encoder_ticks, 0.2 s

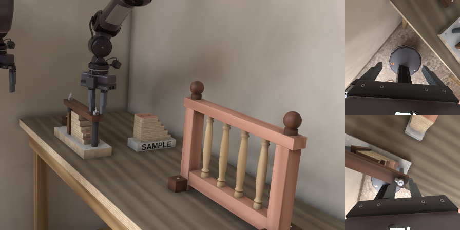R joints 86 63 -115 119 -65 -15 -39, 351 -255 159, -1 0 -100, 6 -100 0, 34. L joints -32 1 -12 136 -18 -105 42, 272 144 179, 0 -1 -100, 24 -97 1, 110. Torso joints 860. Base. Camera -825 -1273 540, 83 51 -24, 54 -84 7
3029,2759,735,3407,1303,1878,1600,34,1688,2064,1913,3598,1845,849,2525,110,860,0,0,2048

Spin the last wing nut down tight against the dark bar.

3024,2751,735,3411,1307,1868,1611,0,1687,2065,1912,3599,1845,849,2526,110,860,0,0,2048
